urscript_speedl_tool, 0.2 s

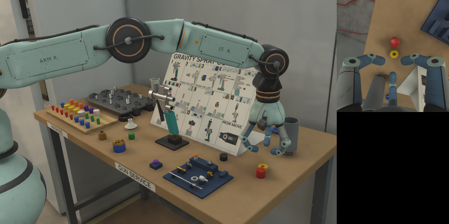R 238 425 778, 0 100 1, -60 -1 80, 38, tips 0 -27 132, 24 13 132, -24 13 132. Base. Camera 1268, -2 35 94, 100 7 0

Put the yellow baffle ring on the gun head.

speedl(in_tool([-0.013, 0.046, 0.050, 0.00, 0.01, -0.61]), a=5)
rq_move(187)
set_thumb([0.000, 0.000, 0.000])
set_index([0.000, 0.000, 0.000])
set_middle([0.000, 0.000, 0.000])
set_base([0.000, 0.000, 0.00])
